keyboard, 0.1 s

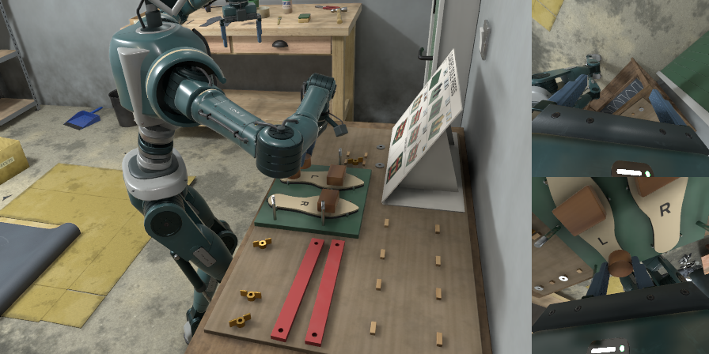R 54 616 1077, -22 97 12, -49 0 -87, 39. L -117 443 1622, -1 100 0, 97 1 22, 110. Base. Camera 730, -4 53 85, 100 8 0

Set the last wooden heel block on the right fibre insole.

R> a18 f11 s24 q4 x9
